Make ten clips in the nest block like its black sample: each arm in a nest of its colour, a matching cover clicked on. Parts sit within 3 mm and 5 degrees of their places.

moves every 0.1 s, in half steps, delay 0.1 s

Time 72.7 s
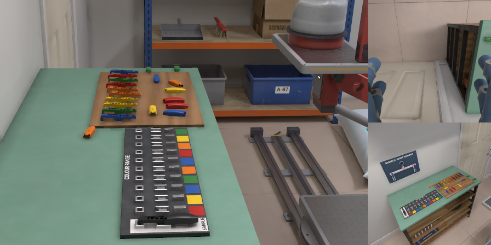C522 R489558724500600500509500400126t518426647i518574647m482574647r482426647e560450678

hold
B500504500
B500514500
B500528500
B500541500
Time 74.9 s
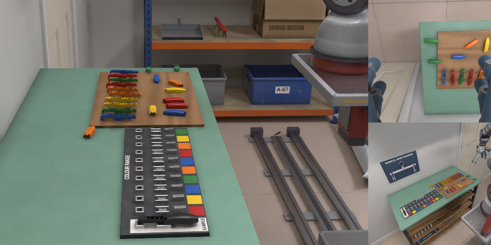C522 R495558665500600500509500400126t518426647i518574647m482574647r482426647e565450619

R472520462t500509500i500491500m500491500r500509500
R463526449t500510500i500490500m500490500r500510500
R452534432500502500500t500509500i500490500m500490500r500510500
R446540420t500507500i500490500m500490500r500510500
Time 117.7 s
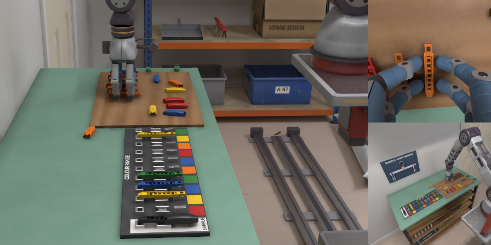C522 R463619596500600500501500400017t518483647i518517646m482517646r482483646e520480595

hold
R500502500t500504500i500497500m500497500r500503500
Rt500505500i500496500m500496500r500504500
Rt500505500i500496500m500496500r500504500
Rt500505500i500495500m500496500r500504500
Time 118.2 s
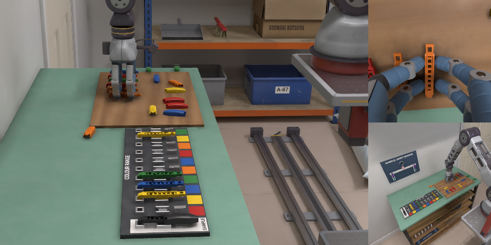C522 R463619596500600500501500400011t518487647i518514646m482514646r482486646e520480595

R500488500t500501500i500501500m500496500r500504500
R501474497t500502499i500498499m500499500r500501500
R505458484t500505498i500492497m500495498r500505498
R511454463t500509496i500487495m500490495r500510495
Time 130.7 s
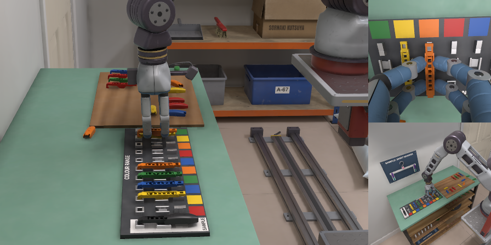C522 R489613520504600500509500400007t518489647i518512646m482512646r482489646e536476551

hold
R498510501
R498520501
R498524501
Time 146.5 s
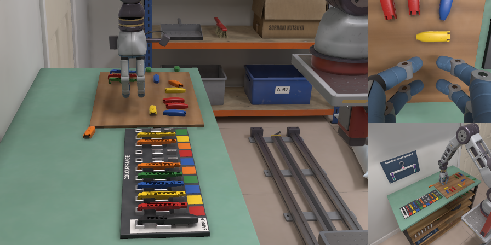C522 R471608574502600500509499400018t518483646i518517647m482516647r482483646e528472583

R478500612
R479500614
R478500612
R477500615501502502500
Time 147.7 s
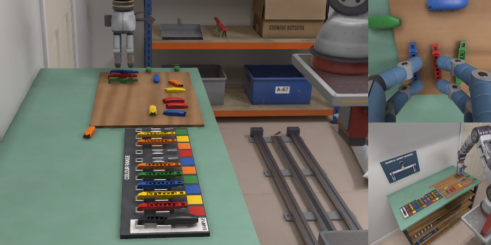C522 R457611641500600499507499400018t518483646i518517647m482516647r482483646e523483620

R496508515
hold
hold
hold
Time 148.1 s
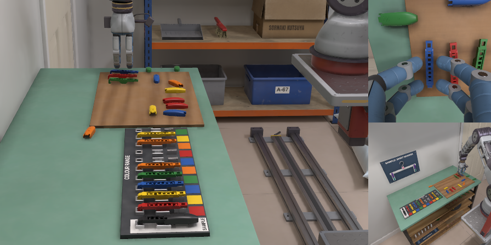C522 R456613646500600500507500400018t518483646i518517647m482516647r482483646e522485623

R500510500
R499518498500502500500
R497522499
R497518499
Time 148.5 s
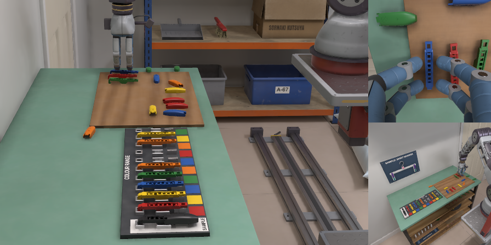C522 R456615645500600500507500400018t518483646i518517647m482516647r482483646e521486623

R500516500
R500514500
hold
R500504500
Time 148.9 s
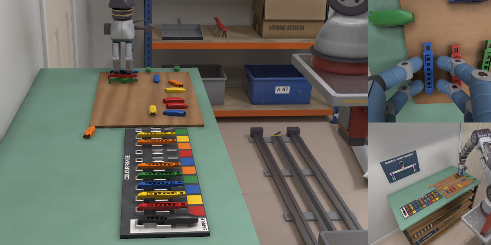C522 R456618645500600500506500400018t518483646i518517647m482516647r482483646e520488623

hold
hold
Rt500501500i500498500m500498500r500501500
R500502500t500504500i500495500m500495500r500504500
Ri500495500
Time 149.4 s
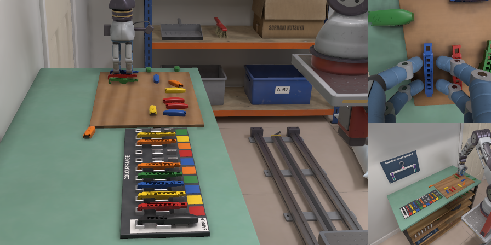C522 R456619645500600500506500400016t518484646i518516647m482515647r482484646e519488624

R500500500t500504501i500495500m500495500r500504501
R500486500t500504501i500494500m500495500r500504501
R501472497t500501500i500496499m500497499r500503499
R505456479t500505497i500491496m500492496r500508496
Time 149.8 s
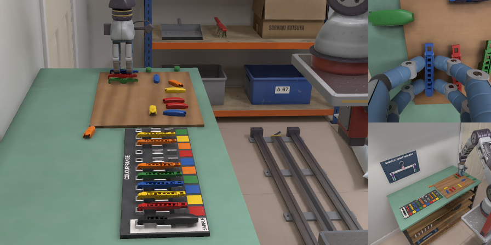C522 R456617645500600500506500400009t518487648i518512648m482512647r482486648e520488623

R512454456t500508495i500487493m500488493r500513493
R519462426t500509495m500487494
R520478402m500488495r500512495
R525490389499498498500
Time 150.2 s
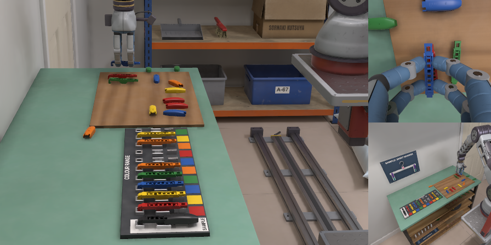C522 R459609635500600500506500400007t518488646i518511646m482511646r482488646e523481618

R526498386t500508497
R528500387i500488495
R526500386499500498500
R527500388
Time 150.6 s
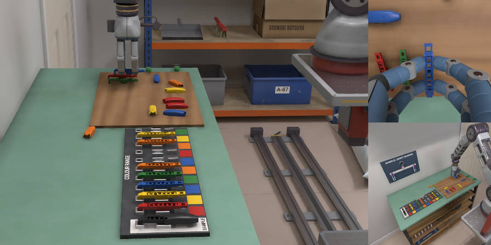C522 R464608611500600500507500400007t518488646i518511646m482511646r482488646e526475605

R526502386
R527500388
R526500386501498497500
R526500386
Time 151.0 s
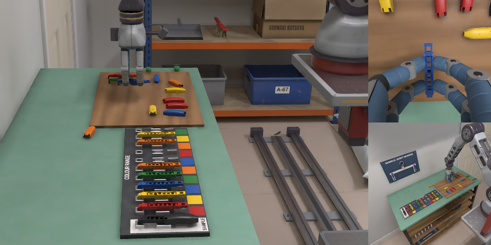C522 R470609589501600500507500400007t518488646i518511646m482511646r482488646e528472593

R526500386
R525500389
R525500389
R527500388
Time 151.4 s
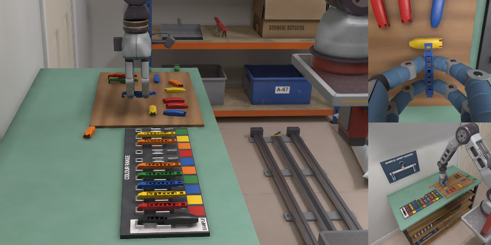C522 R475609566502600501508501400007t518488646i518511646m482511646r482488646e530471579

R526500386499500498500
R526500386
R524500387
R527498388
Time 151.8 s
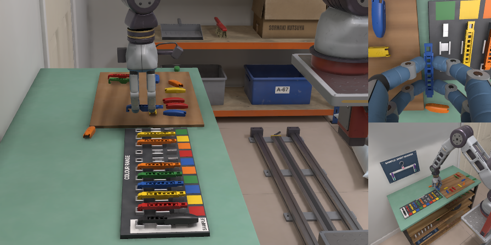C522 R481609542503600501508501400007t518488646i518511646m482511646r482488646e533471566

R527500388499498498500
R527502388
R525506389
R522510397497500499500
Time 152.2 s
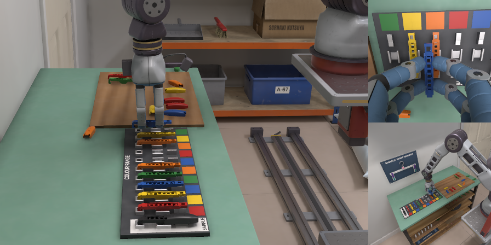C522 R486609520503600501509501400007t518488646i518511646m482511646r482488646e536474554

R520516411
R516518434499500498500
R511518454
R504510478
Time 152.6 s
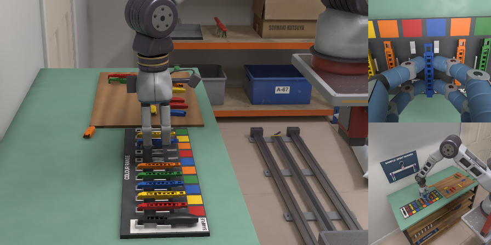C522 R490612503504600501509500400007t518488646i518511646m482511646r482488646e538479543

R503504492
hold
R498500501
hold
hold
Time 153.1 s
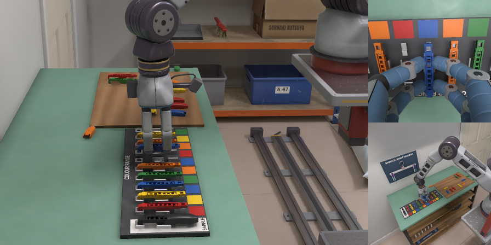C522 R491613501504600500509500400007t518488646i518511646m482511646r482488646e538480541

hold
R499500503
hold
hold
hold
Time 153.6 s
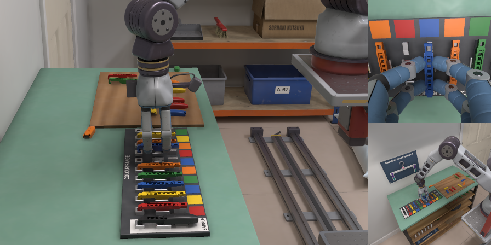C522 R490613502504600500509500400007t518488646i518511646m482511646r482488646e538480542

R501508497
R500518496500498500500
R501524497
R500522500t500509496i500489496m500489496
R500518500
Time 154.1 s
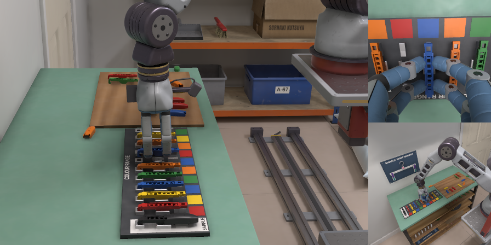C522 R490615501504600500510500400007t518488646i518511646m482511646r482488646e537482541

R500514500
hold
R500502500
hold
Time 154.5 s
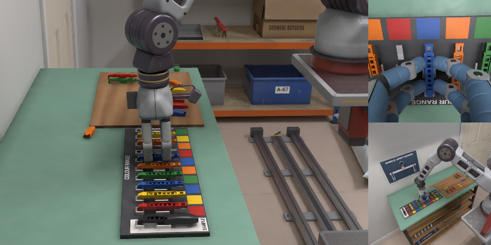C522 R491618501505600500510500400007t518488646i518512646m482511646r482488646e536484540

hold
Rt500504499i500494498m500494498r500506498
Rt500499500i500499500m500499500r500501500
Ri500501500m500501500r500499500
hold
Rt500500499i500501500m500501500r500499500
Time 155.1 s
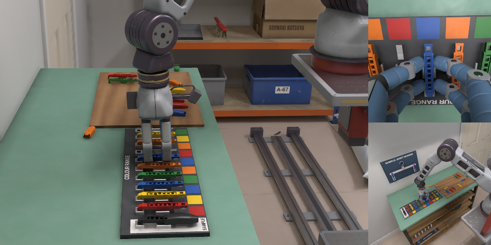C522 R490618501504600500510500400010t518486646i518513647m482513647r482486646e536484540

Rt500499500i500501500
Rt500498500i500502500m500502500r500498500
hold
Ri500503500m500503500
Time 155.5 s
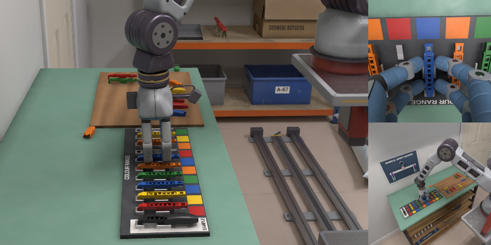C522 R490618501504600500510500400013t518485646i518514647m482514647r482485646e536484540

hold
Rt500499501r500499500
hold
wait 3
R502502499
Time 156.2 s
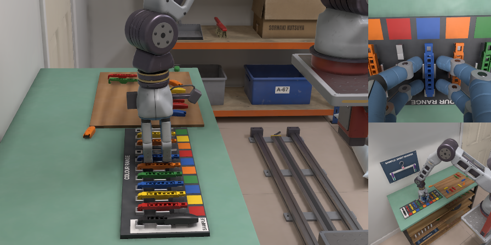C522 R490618501504600500510500400017t518484647i518517647m482516647r482483646e536484540

hold
Rm500501500
hold
Rm500502500
hold
R500498500m500503500
R500494500
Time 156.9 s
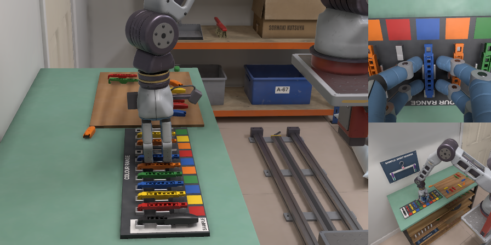C522 R491619501504600500510500400017t518484647i518517647m482515646r482483646e536484540

R499482498m500503501
R499470503m500501501
R496458522m500499500
R488456548
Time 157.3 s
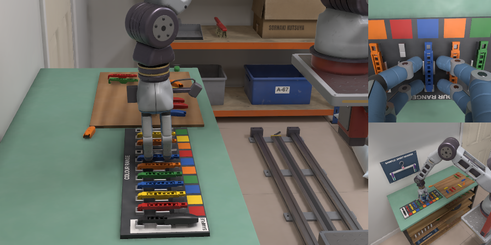C522 R491614501504600500510500400017t518484647i518517647m482518647r482483646e537482541

R479466578
R474484600500502500500
R472496615t500499500
R471498615501502502500
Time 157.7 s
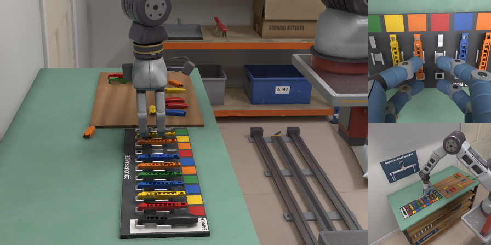C522 R486609518504600500509500400017t518484647i518517647m482517646r482483646e537475550

R471500615501500502500
R471500615501500502500
R471500615
R471500615
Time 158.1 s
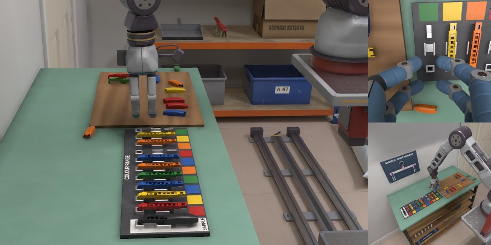C522 R480608542503600500508500400018t518483647i518517647m482517646r482483646e534472563

R472500615501500502500
R472500615
R471500615501502502500
R471500615
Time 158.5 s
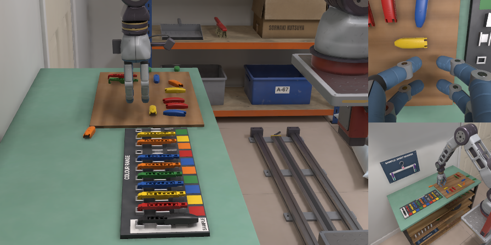C522 R474608565503600500508499400018t518483647i518517647m482517646r482483646e530471576

R471500615
R470500614501500502500
R471500615
R472500615501502502500
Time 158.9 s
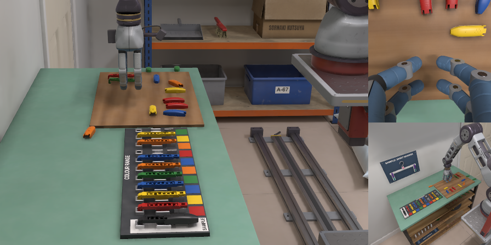C522 R468608589502600499508499400018t518483647i518517647m482517646r482483646e527472590

R471502615
R472504613
R472510606501500502500
R477516592
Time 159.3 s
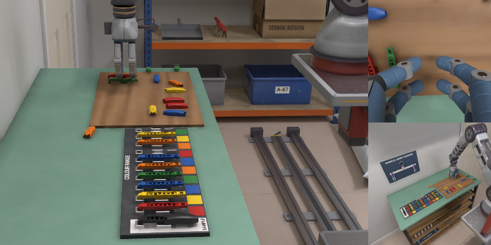C522 R462609612501600499507499400018t518483647i518517647m482517646r482483646e525475603

R481520570
R489520546
R493512521501500502500
R497504508
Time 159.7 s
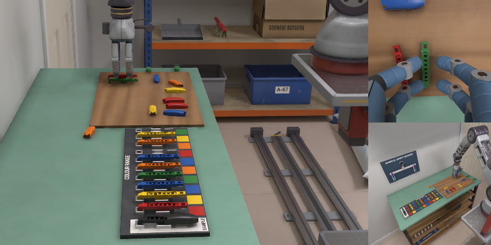C522 R459613625501600499507499400018t518483647i518517647m482517646r482483646e522480611

hold
hold
R499508498500502500500
R500518500
R498522501500502500500
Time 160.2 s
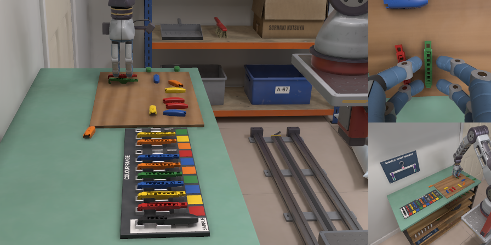C522 R458613625500600500506500400018t518483647i518517647m482517646r482483646e522481612

R500518500
R500516500
R502514499
R500510500
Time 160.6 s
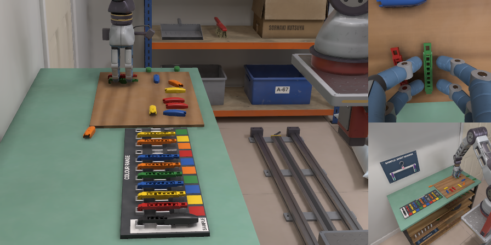C522 R458617625500600500505500400018t518483647i518517647m482517646r482483646e520483612

hold
hold
hold
Rt500504500i500496500m500497500r500503500
R500502500t500505500i500494500m500495500r500504500
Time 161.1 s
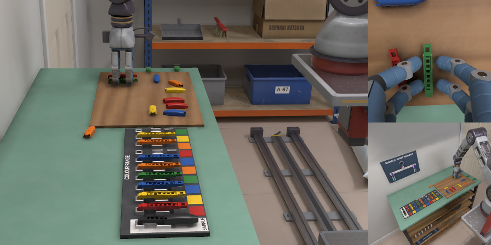C522 R458619625500600500505500400018t518483647i518517647m482517646r482483646e519484612

Rt500505500i500494500r500504500
R500498500t500505500i500494500m500495500r500504500
R500486500t500501500i500499499m500495500r500505500
R501472497t500503499i500494498m500497499r500503499
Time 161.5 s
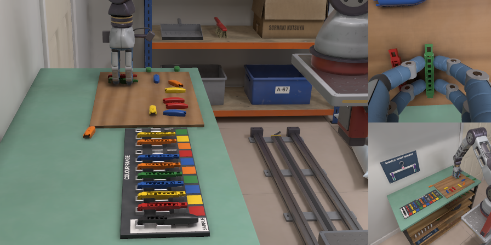C522 R458618625500600500505500400009t518488647i518513648m482513647r482487647e519484612

R507458479t500507497i500489495m500492496r500508496
R515452454t500510495i500484493m500487494r500513494
R524462423t500510495
R532478403501498497500
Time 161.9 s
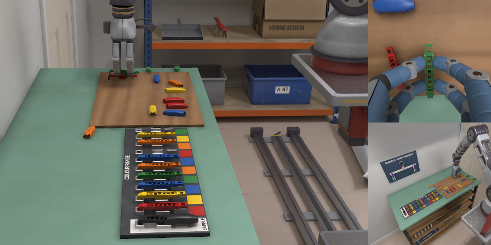C522 R460610619500600500505500400007t518488647i518511647m482512646r482488646e523479609

R537492390
R536498388
R536500388499500498500
R536500388498498496500
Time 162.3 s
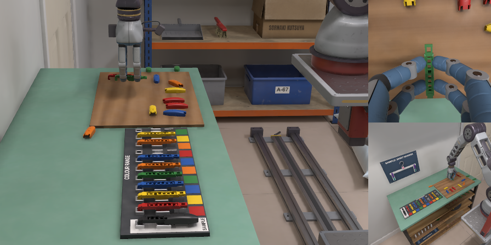C522 R467608597501600501506500400007t518488646i518511647m482512646r482488646e527473597

R538500389
R536500388
R536500388499500498500
R536502388501498497500
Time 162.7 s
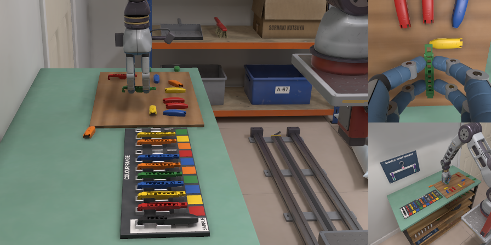C522 R475608574502600500507500400007t518488646i518511647m482512646r482488646e530470584

R538502389
R537504390499498498500
R532510399
R528516410
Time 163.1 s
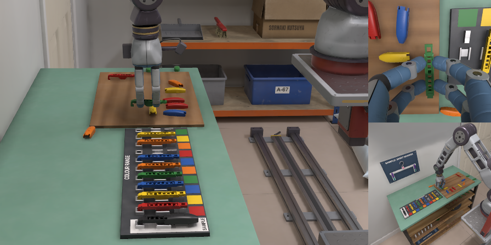C522 R483609552503600501508501400007t518488646i518511647m482512646r482488646e533469571

R522518433499500498500
R513518455
R505512479
R503504492
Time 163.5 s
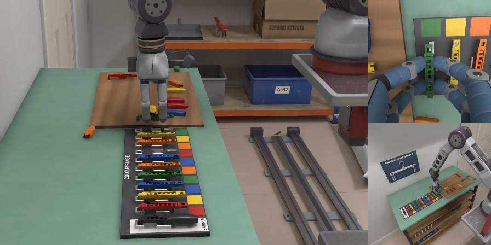C522 R487612539504600501508501400007t518488646i518511647m482512646r482488646e534472562

hold
hold
R501510502
R501520502499500498500
R500524500
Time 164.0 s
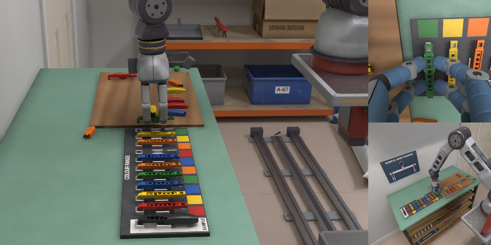C522 R487613539504600501509500400007t518488646i518511647m482512646r482488646e534473562

R500520500
R500516500
R500514500
hold
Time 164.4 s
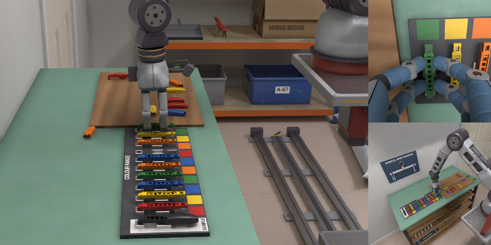C522 R487617539505600500509500400007t518488646i518511647m482512646r482488646e531475561

hold
hold
Rt500505498i500493497m500494497r500506497
Rt500501500i500499500m500499500r500501500
Rt500499500i500501500m500501500r500499500
